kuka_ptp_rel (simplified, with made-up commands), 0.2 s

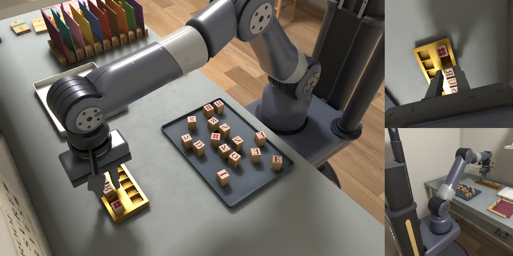R joints -4 48 45 0 88 -85, 643 43 839, 0 0 -100, 100 -1 0, 26. Torso joints 284. Base. Camera 706 423 1390, -39 -55 -74, -82 58 0

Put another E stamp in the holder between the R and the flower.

PTP_REL {A1 0.04, A2 -1.00, A3 0.05, A4 0.44, A5 0.91, A6 -0.55}
